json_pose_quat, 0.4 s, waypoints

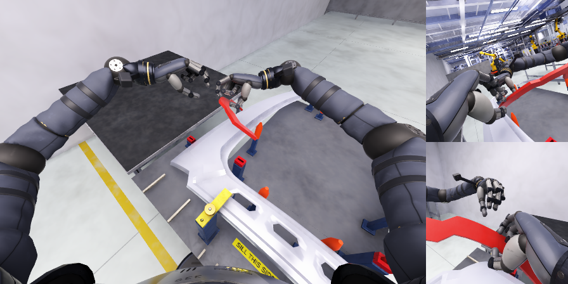R 567 -36 444, -40 61 -68, 46 78 42, 19, tips 15 23 108, 18 69 109, 7 45 63, -10 43 56, -22 42 51. L 558 38 498, -4 -72 -70, -38 65 -65, 30, tips 15 -24 124, 24 -69 125, 6 -70 125, -10 -40 66, -21 -39 60. Base. Head 0 50. Camera 128 0 760, 64 0 -77, 0 -100 0
{"right": {"position": [0.567, -0.036, 0.444], "rotation": [0.276, -0.167, -0.902, -0.286], "gripper": 0.019, "thumb": [0.015, 0.023, 0.108], "index": [0.018, 0.069, 0.109], "middle": [0.007, 0.045, 0.063], "ring": [-0.010, 0.043, 0.056], "little": [-0.022, 0.042, 0.051]}, "left": {"position": [0.558, 0.038, 0.498], "rotation": [0.092, 0.172, -0.904, 0.379], "gripper": 0.030, "thumb": [0.015, -0.024, 0.124], "index": [0.024, -0.069, 0.125], "middle": [0.006, -0.070, 0.125], "ring": [-0.010, -0.040, 0.066], "little": [-0.021, -0.039, 0.060]}, "base": [0.000, 0.000, 0.000], "head": [0.001, 0.874]}

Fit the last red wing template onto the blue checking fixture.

{"right": {"position": [0.574, -0.002, 0.434], "rotation": [0.274, -0.113, -0.903, -0.312], "gripper": 0.004, "thumb": [0.018, 0.044, 0.097], "index": [0.022, 0.047, 0.097], "little": [-0.021, 0.042, 0.050]}, "left": {"middle": [0.006, -0.069, 0.125], "ring": [-0.010, -0.040, 0.067], "little": [-0.021, -0.039, 0.059]}}
